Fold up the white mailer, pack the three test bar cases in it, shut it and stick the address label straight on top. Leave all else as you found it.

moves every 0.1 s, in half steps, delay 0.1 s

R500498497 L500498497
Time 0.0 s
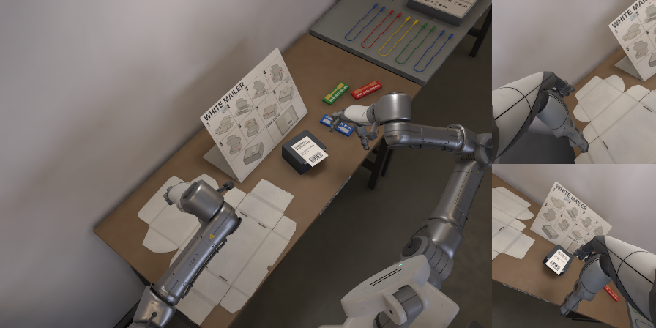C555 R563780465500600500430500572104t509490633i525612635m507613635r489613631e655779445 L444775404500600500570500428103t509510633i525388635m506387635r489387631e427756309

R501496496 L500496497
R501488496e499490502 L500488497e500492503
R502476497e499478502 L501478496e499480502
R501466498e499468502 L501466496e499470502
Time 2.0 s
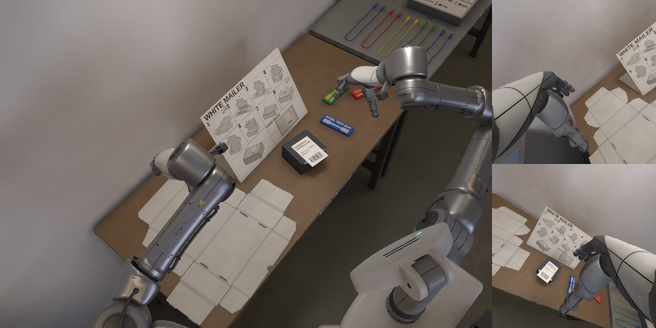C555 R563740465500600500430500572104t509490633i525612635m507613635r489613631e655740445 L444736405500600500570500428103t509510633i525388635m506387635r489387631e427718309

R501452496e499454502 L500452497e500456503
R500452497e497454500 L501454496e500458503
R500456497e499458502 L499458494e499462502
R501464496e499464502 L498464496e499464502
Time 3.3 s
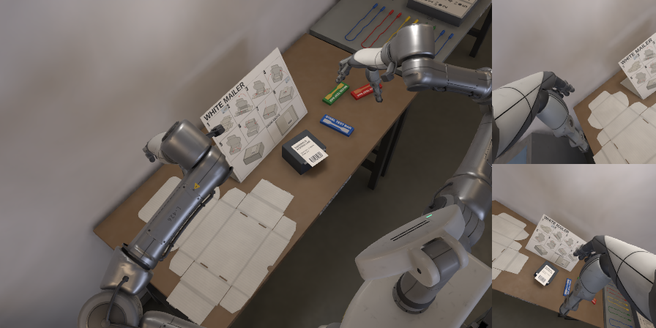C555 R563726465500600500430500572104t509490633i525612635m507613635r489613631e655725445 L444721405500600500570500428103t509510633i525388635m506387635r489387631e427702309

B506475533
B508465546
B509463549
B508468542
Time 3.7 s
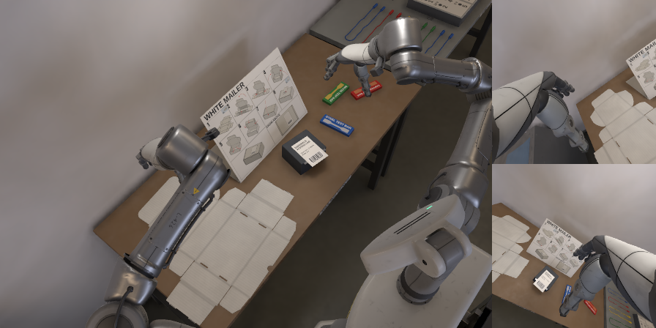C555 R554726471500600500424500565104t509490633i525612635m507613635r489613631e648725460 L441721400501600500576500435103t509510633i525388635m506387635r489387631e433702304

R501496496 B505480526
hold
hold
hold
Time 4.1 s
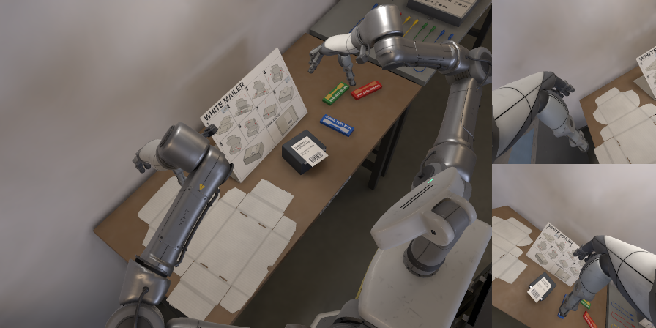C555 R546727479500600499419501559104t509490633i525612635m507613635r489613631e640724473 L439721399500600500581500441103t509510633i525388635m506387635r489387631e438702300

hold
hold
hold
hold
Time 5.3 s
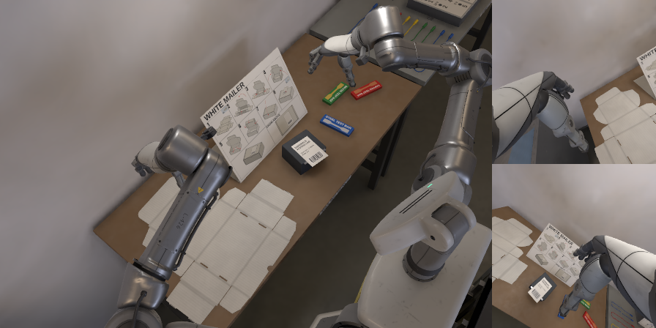C555 R546726478500600500419500559104t509490633i525612635m507613635r489613631e640725473 L439721398500600500581500441096t509510633i522388635m505408633r488402632e438701301

Lm502521461r502527452
Li499500500r501505475
Lr501500490
Lr500499494
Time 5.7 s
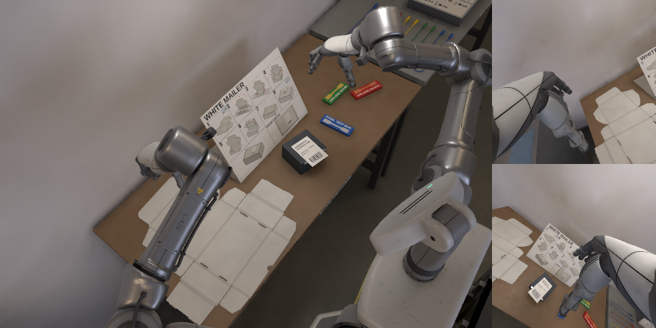C555 R546726477500600500419500559104t509490633i525612635m507613635r489613631e640725473 L439721398500600500581500441073t509510633i516388634m506453582r489457577e438701301

Lm500500499
Rm500499500 Lr500500499
Ri497500500m499484499r500491501
Ri494500500m498457486r499460495
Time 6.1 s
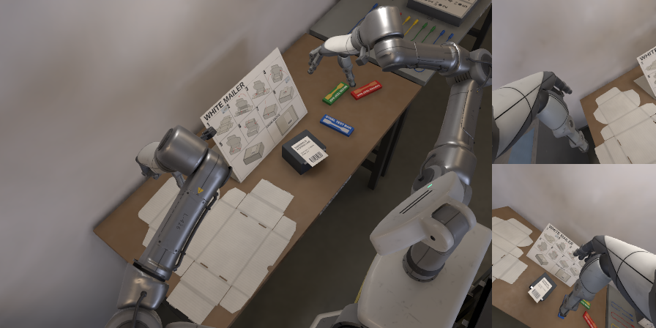C555 R546726478500600500419500559104t509490633i525612635m507613635r489613631e640725473 L439721398500600500581500441073t509510633i516388634m506453580r489456571e438701301

Ri493500499m499442461r500434467
Ri494500499m501454449r500444446
Rm502479462r502473452
Rm501495483r501496473
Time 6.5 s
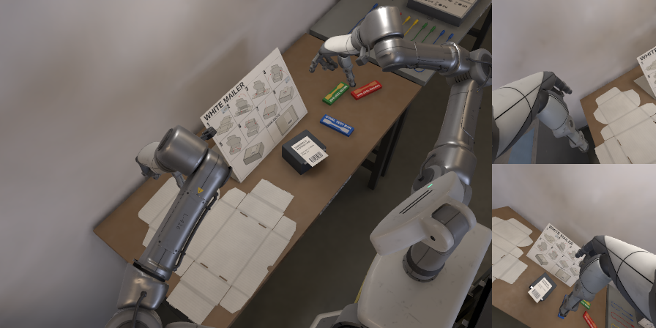C555 R546726478500600500419500559076t509490633i518612634m505552599r488547600e640725473 L439721398500600500581500441073t509510633i516388634m506453580r489457572e438701301

Rm501499495r501500490
Rm500500498r500500495
hold
hold
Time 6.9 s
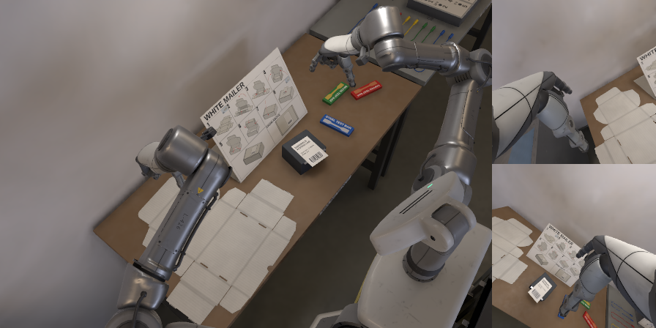C555 R546726478500600500419500559074t509490633i516612634m507547581r489543572e640725473 L439721398500600500581500441073t509510633i516388634m506453580r489457572e438701301

hold
R477534490500488503500t500504501i500493502 L511538499500516503500t501496501i500502501
R454568484500476503500t501507501i500489502 L521576499499532504500t501493501i500505501
R442582483499472504500t501510500i500487501 L521594499499538504500t502490501i500508501
R441582482501470506500t501510500i500489500 L523592500499538504500t502490500i500509500
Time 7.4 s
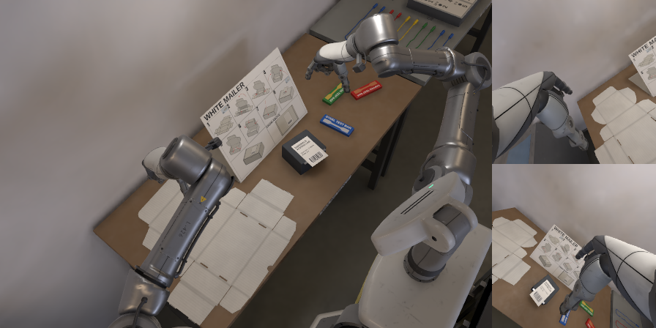C555 R542733476499600500414500552067t509494634i516606635m507547580r489543572e638730474 L442729398498600500574501432068t509506634i516391635m506453580r489457572e437707299

R444582481501470506500t501510500i500490496 L527592498499538504500t502491500i500510500
R445582483501470506500t502510497i500490493 L528590496499538504500t500498500i500504500
R445582483501472506500t502510493i500490490e459580504 L525590497501538506500t500490500i500512501m500500499r500500499e493558477
R444582481501472506500t502510490i500491491 L524592498502538504500t500500499i500501500m500501500r500499500
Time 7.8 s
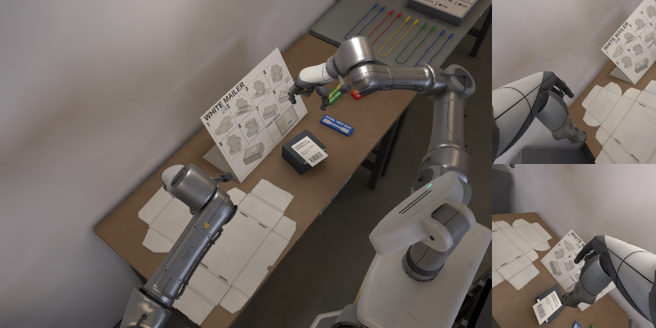C555 R529751473496600499405497532046t511507634i516590632m507547580r489543572e632744476 L446749399494600500551503414052t511495634i517402635m506453580r489457572e434720294

R444582481501470506500t502510491i500496495 L524592498500538503500t501498499i500502499m500500501r500499500
R442582483501470506500t501504495i500497498 L524592498499538504500t500490499i500511499m500500499r500500499
R444582484501472506500t500502498 L526590500499538504500t500499500i500500499m500499500r500501500
R444582484501472506500 L524590498499538504500
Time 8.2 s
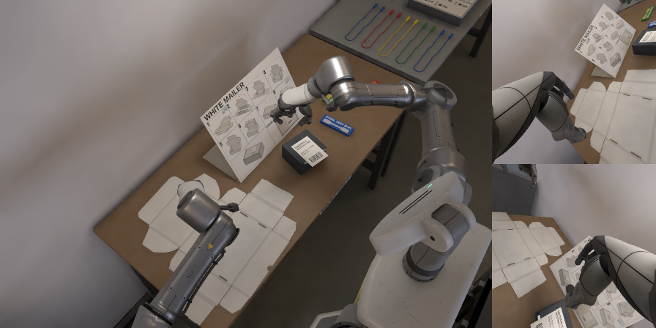C555 R516769470494600498401494511029t514519623i516582623m507547580r489543572e624760476 L451769399490600501525504403044t512491633i516408635m506453580r489456571e433732290

R445582483499472507500t500502500i500499500 L524590498501538506500i500493500m500500501r500500501
R444582481499470507500t500501501 L524592498502538504500
R442582483501470506500t500503501i501495499m500500499r500501499 L524592498500538503500t500501500e505542494
R444582484501472506500t500500499i500500501m500499500r500501500 L524590498499536504500
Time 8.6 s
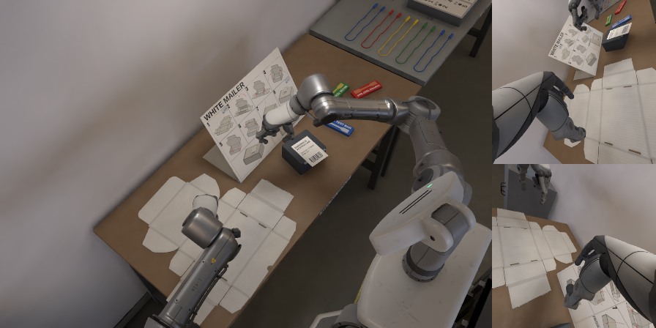C555 R504787467491599495401490489028t515519623i517580623m507547580r489543572e615772473 L456789400487599504496504400046t512492634i516406635m506453580r489457572e434745288

R444582484501472506500t500500499i500499500m500499500 L526588500501536506500
R444580484501472506500t500501499i499502500m500500501 L526590500501538506500
R444580484501472506500t500501500i500501500 L524590498499538504500
R444582484501472506500m500501500 L524590498499538504500
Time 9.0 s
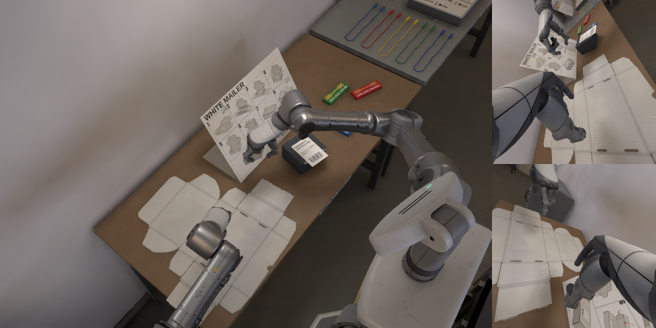C555 R492805464489599493406488468026t515520622i517579623m507546580r489544571e604781470 L462809400484598508468502405047t512492634i516406635m506453580r489457572e436753289

R443582486501470506500 L524588498499538504500
R444582484501470506500 L523582500499534504500
R444580484501472506500 L514550498500520503500
R448574485501474506500 L507516498
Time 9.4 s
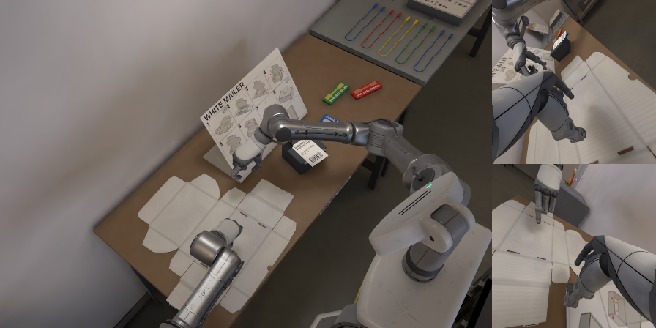C555 R479824461488599490416484448027t515521622i517580624m507547580r489544571e591787466 L466828401483598511444500417047t512492634i516406635m506453580r489457572e437759293

R467544490502484504500
hold
hold
hold
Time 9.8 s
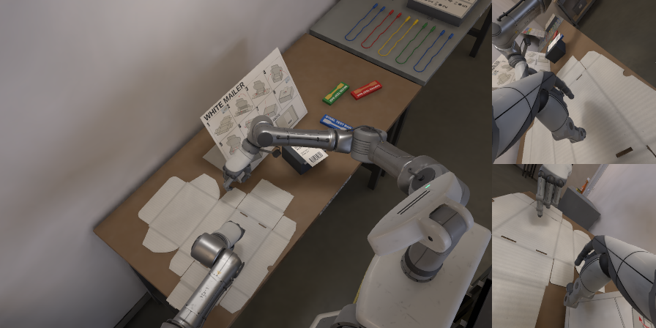C555 R471834459487598489424483438027t515521622i517580624m507547580r489544571e581789463 L467831401483598512441500419047t512492634i516406635m506453580r489457572e437760293

R501498498
hold
hold
hold
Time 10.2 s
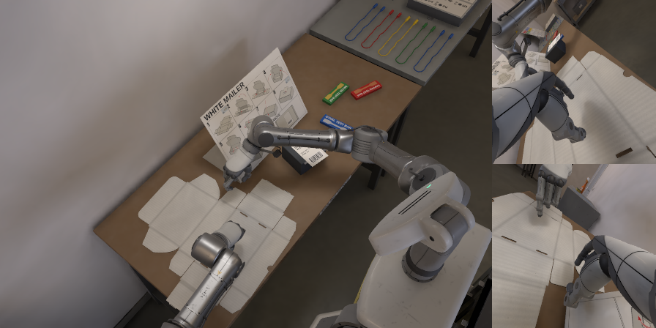C555 R472834459487598489423483438027t515521622i517580624m507547580r489544571e581789463 L467831401483598512441500419047t512492634i516406635m506453580r489457572e437760293

hold
R500524497 L503536500
R498548496 L502568501
R498550496 L500560500
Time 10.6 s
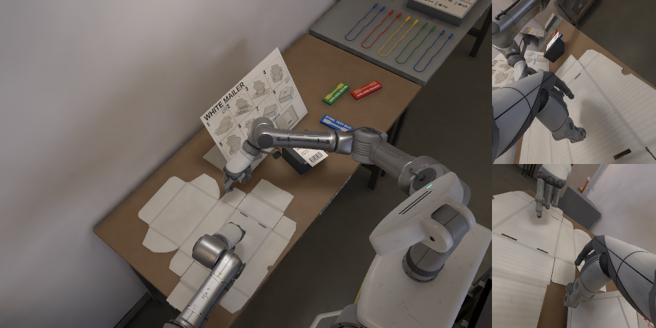C555 R471838459487598489423483438027t515521622i517580624m507547580r489544571e581790462 L467836401483598512441500419047t512492634i516406635m506453580r489457572e438762294

R498534496 L500532500
R496516489 L502522497
R491504483 L502524497
R486502479 L500524497
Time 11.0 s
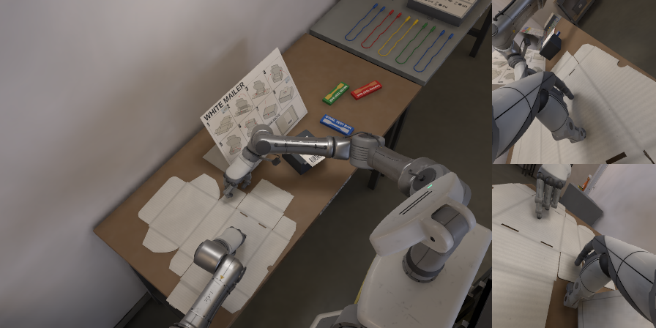C555 R471844457487598489423483438026t515521622i517580624m507547580r489544571e579793460 L467841401484598514441501419046t512492634i515407635m506453580r489457572e440767294

R485500483
R490494490
R494490495t501504500 Li502497501
R497484498t501506500
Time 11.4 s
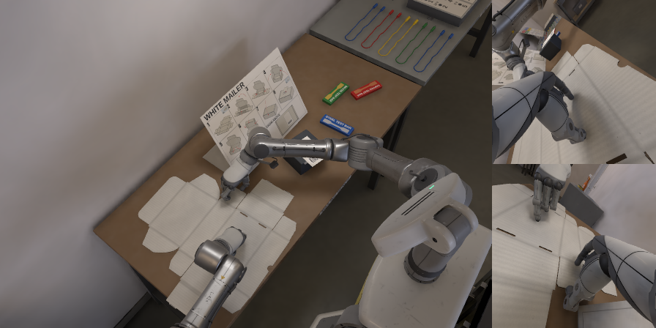C555 R469843455487599489423483438032t514516623i517580624m507547580r489544571e577793459 L467842402484598514441502419047t511494633i515408635m506453580r489457572e440767294

R497478498t501508499 Li502496501
R496474495t502509499 Lt500498501
R493468492499500502500t502509499 Li502495500
R490462487496500505500t502510499 Lt500498500
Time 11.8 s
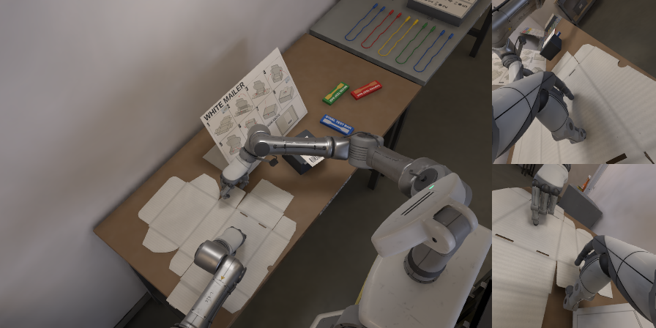C555 R468839454487599490423483438031t514517623i517580624m507547580r489544571e577792460 L467841402484598514441502419047t511493634i515408635m506453580r489457572e440768294

R485458481495500506500t501504500i500498500 Li503495500
R481460472491500511500t501508499i501494498m500500499r500500499 L500524497497502500500t500498500i503495501
R477462467487500513500t501507499m500500497r500500498 Li503494501
R475474460484500518500t501508499r500500497
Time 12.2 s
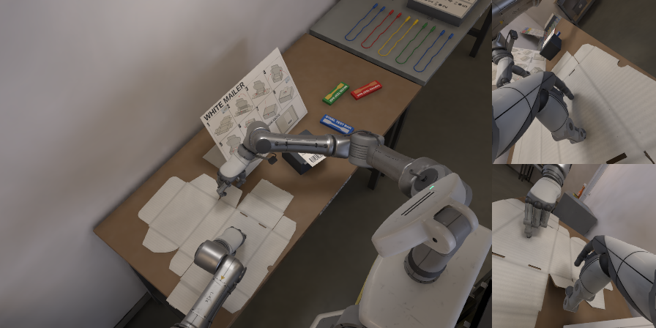C555 R465830450481597486424476439030t514516622i517576623m507547580r489544571e577791460 L467841402484598514441502419047t511493633i516407635m506453580r489457572e440767294

R473486456482500519500t501509499i500497500m500500497 Lt500497500
R472506455485500516500t500507500i500497500r500500498 Li503493500
R472522455490500513500t500505501i501495500m500500498r500500498
R475532460494500508500t500504501i501494499m500500498
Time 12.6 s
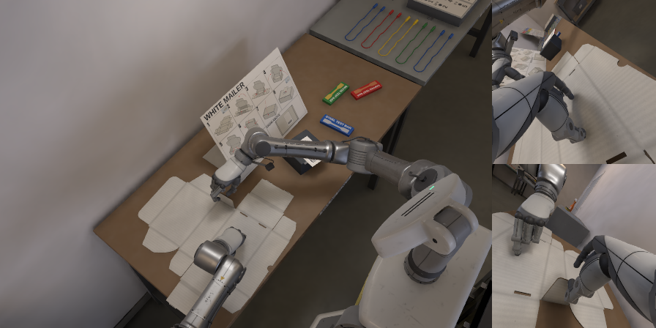C555 R459827441470592476428462442014t516529619i518572622m507547576r489544568e576795457 L467841401484598514441502419046t512492633i516406635m506453580r489457572e440767294

R479536466495500506500t500503501r500500498 Li503494500
R482538474496500505500t500503500i500498500r500500499
R486540479496500505500t500502500i500498500m500500501r500500501
R490538487t500503500i500497500m500500501r500500501
